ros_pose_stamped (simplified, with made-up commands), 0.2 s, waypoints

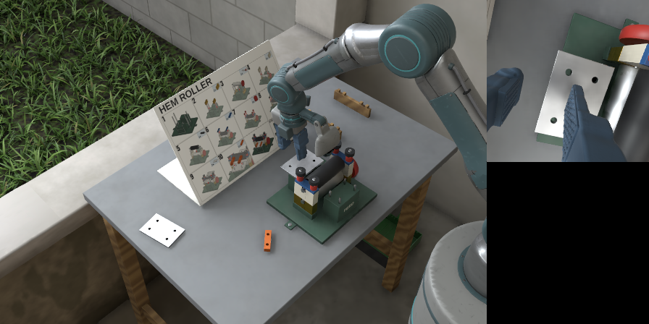R 595 57 116, -5 -16 -99, -99 -11 7, 45. Base. Camera -177 817 1189, 56 -42 -72, -62 -78 -3
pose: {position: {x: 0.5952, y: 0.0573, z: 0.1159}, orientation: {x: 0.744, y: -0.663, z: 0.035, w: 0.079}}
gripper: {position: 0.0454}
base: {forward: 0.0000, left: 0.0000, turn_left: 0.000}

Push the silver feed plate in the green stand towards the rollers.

pose: {position: {x: 0.6278, y: 0.0636, z: 0.1106}, orientation: {x: 0.743, y: -0.669, z: 0.011, w: 0.021}}
gripper: {position: 0.0298}
base: {forward: -0.0001, left: -0.0001, turn_left: 0.000}
